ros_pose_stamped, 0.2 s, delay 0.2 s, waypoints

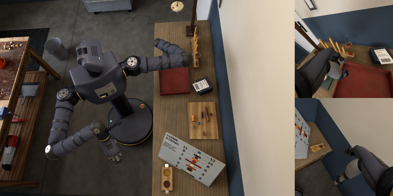R 497 -74 1263, 0 0 -100, 100 0 0, 96, tips 15 -12 123, 21 106 124, 4 106 125, -13 107 122, -28 104 102. L -30 597 1021, 38 8 -92, 20 -98 0, 14, tips 15 -26 124, 15 -67 126, 6 -44 74, -10 -40 66, -21 -39 59. Camera 783 125 2424, -39 7 -92, 43 90 -12
right_pose: {position: {x: 0.4969, y: -0.0735, z: 1.2628}, orientation: {x: 0.707, y: 0.707, z: 0.000, w: 0.001}}
right_gripper: {position: 0.0960}
right_thumb: {thumb_x: 0.0149, thumb_y: -0.0120, thumb_z: 0.1231}
right_index: {index_x: 0.0211, index_y: 0.1056, index_z: 0.1242}
right_middle: {middle_x: 0.0039, middle_y: 0.1062, middle_z: 0.1253}
right_ring: {ring_x: -0.0125, ring_y: 0.1067, ring_z: 0.1216}
right_little: {little_x: -0.0281, little_y: 0.1044, little_z: 0.1022}
left_pose: {position: {x: -0.0304, y: 0.5969, z: 1.0210}, orientation: {x: -0.975, y: -0.100, z: -0.197, w: 0.020}}
left_gripper: {position: 0.0143}
left_thumb: {thumb_x: 0.0146, thumb_y: -0.0262, thumb_z: 0.1243}
left_index: {index_x: 0.0152, index_y: -0.0671, index_z: 0.1256}
left_middle: {middle_x: 0.0064, middle_y: -0.0440, middle_z: 0.0739}
left_ring: {ring_x: -0.0098, ring_y: -0.0400, ring_z: 0.0658}
left_little: {little_x: -0.0213, little_y: -0.0387, little_z: 0.0593}

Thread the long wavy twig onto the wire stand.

right_pose: {position: {x: 0.4968, y: -0.0741, z: 1.2628}, orientation: {x: 0.713, y: 0.701, z: 0.000, w: 0.000}}
left_pose: {position: {x: 0.0669, y: 0.6213, z: 1.0216}, orientation: {x: -0.975, y: -0.098, z: -0.199, w: 0.020}}
left_gripper: {position: 0.0149}
left_thumb: {thumb_x: 0.0147, thumb_y: -0.0258, thumb_z: 0.1251}
left_index: {index_x: 0.0150, index_y: -0.0677, index_z: 0.1257}
left_middle: {middle_x: 0.0062, middle_y: -0.0442, middle_z: 0.0734}
left_ring: {ring_x: -0.0098, ring_y: -0.0402, ring_z: 0.0653}
left_little: {little_x: -0.0211, little_y: -0.0386, little_z: 0.0592}
